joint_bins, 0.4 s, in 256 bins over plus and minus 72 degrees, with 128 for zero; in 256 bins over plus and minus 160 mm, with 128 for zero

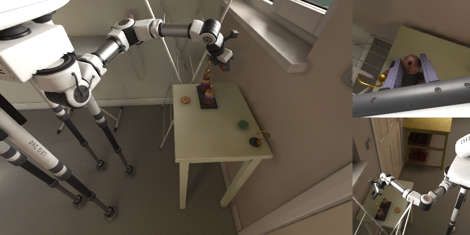R joints -84 102 84 95 109 79 -64, 751 404 188, 37 44 -82, 76 -64 0, 35. Torso joints 575. Base. Camera 707 -333 580, -18 66 -73, 97 25 -2

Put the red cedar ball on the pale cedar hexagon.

118 126 128 153 130 128 119 70 128 128 128 128
